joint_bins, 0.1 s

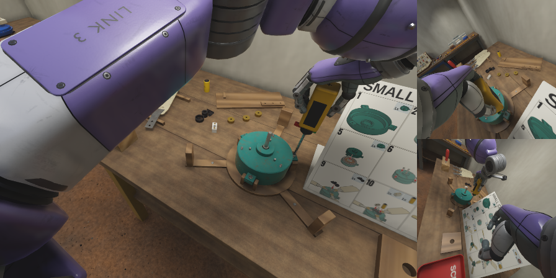R joints 101 75 -43 99 108 -88 -26, 462 -332 322, 0 0 -100, 61 79 0, 16, tips 17 25 106, 17 69 108, 6 44 74, -10 40 66. L joints 132 0 -106 63 85 -111 143, 580 30 223, 8 0 -100, -9 -100 -1, 37, tips 16 -19 125, 21 -71 126, 4 -70 125, -12 -66 121. Torso joints 411. Base. Head 32 47. Camera 160 42 491, 58 36 -73, 53 -85 0

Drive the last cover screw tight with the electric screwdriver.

127 128 128 128 128 129 128 43 128 128 128 128 128 128 128 128 128 128 128 128 132 138 125 150 119 144 108 56 128 127 127 128 129 127 128 128 128 128 128 128 129 128 128 128 128 128
